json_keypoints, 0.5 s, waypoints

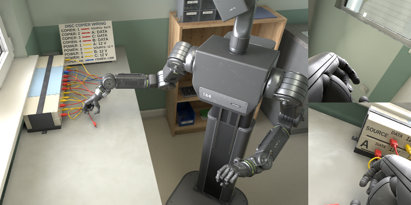R 232 -627 854, 29 18 -94, 53 -85 0, 13, tips 14 21 91, 14 57 92, 5 36 62, -9 34 55, -18 32 50. L 336 105 934, 83 -27 -49, -37 40 -84, 13, tips 14 -21 90, 14 -57 92, 5 -36 62, -8 -34 56, -18 -33 50. Base. Camera 975 225 1783, -67 -42 -62, -54 84 1
{"right": {"points": [197.3, -649.1, 967.1, 223.5, -613.6, 854.3, 240.7, -641.4, 854.3], "thumb": [13.9, 21.3, 90.6], "index": [14.2, 57.3, 91.7], "middle": [5.0, 36.1, 62.4], "ring": [-8.7, 33.7, 55.1], "little": [-17.6, 32.4, 49.7]}, "left": {"points": [237.2, 137.1, 993.5, 330.4, 111.3, 920.6, 342.4, 98.1, 948.0], "thumb": [14.2, -21.4, 90.3], "index": [14.2, -57.4, 91.6], "middle": [4.8, -36.1, 62.0], "ring": [-8.3, -33.7, 55.8], "little": [-17.8, -33.0, 50.2]}, "base": [0.0, 0.0, 0.000]}

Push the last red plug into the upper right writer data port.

{"right": {"points": [214.3, -673.4, 955.4, 215.9, -628.9, 842.8, 246.0, -643.1, 842.5], "thumb": [13.6, 21.3, 90.0], "index": [13.9, 57.1, 91.7], "ring": [-8.8, 33.8, 54.9], "little": [-17.2, 32.4, 49.5]}, "left": {"points": [237.3, 137.1, 993.5, 330.4, 111.3, 920.5, 342.5, 98.0, 948.0], "thumb": [14.1, -21.1, 90.7], "index": [14.3, -57.4, 91.4], "middle": [4.8, -36.2, 62.2], "ring": [-8.4, -33.8, 55.7], "little": [-17.7, -33.0, 50.3]}, "base": [-0.1, 0.1, 0.000]}
